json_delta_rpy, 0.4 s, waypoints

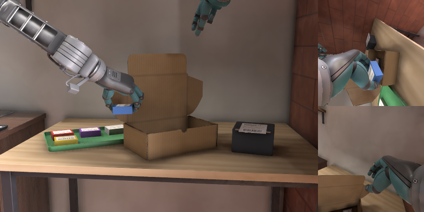R 306 0 1150, 5 45 -89, 78 54 31, 30, tips 15 24 124, 24 69 125, 6 69 125, -10 40 66. L 99 123 927, 56 37 -74, -58 81 -4, 49, tips 15 -15 124, 24 -78 125, 6 -79 125, -10 -43 56. Base. Camera -621 -518 1095, 80 57 -17, 58 -81 0

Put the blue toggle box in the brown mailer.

{"right": {"position": {"x": 0.3, "y": 0.0, "z": 0.1}, "rotation": {"roll": 0.0, "pitch": -0.1, "yaw": 0.0}, "thumb": {"thumb_x": 0.4, "thumb_y": 0.1, "thumb_z": -0.5}, "index": {"index_x": 0.0, "index_y": 0.2, "index_z": 0.0}, "middle": {"middle_x": 0.0, "middle_y": -0.7, "middle_z": -0.2}, "ring": {"ring_x": 0.0, "ring_y": -0.3, "ring_z": 0.2}}, "left": {"position": {"x": 70.6, "y": -19.1, "z": -17.6}, "rotation": {"roll": 2.4, "pitch": -0.9, "yaw": 17.7}, "grip": 0.35, "thumb": {"thumb_x": 2.0, "thumb_y": -27.0, "thumb_z": -6.0}, "index": {"index_x": -1.7, "index_y": 13.9, "index_z": -2.0}, "middle": {"middle_x": 0.2, "middle_y": 12.8, "middle_z": -2.9}, "ring": {"ring_x": 0.0, "ring_y": 0.0, "ring_z": -0.1}}}
